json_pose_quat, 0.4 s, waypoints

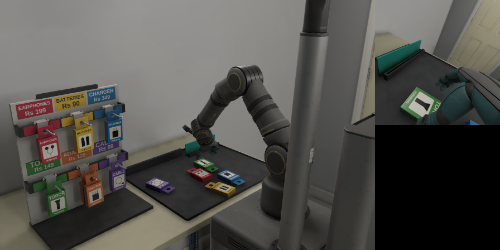R 544 -159 67, 38 -1 -92, -4 -100 0, 65, tips 13 0 104, 18 78 105, 3 78 106. Base. Camera -408 795 682, 70 -63 -34, -67 -74 0
{"arm": {"position": [0.544, -0.159, 0.067], "rotation": [0.003, 0.980, -0.017, 0.196], "gripper": 0.065, "thumb": [0.013, 0.000, 0.104], "index": [0.018, 0.078, 0.105], "middle": [0.003, 0.078, 0.106]}, "base": [0.000, 0.000, 0.000]}

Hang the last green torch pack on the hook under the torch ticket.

{"arm": {"position": [0.546, -0.163, 0.020], "rotation": [0.007, 0.981, -0.016, 0.191], "gripper": 0.066}}
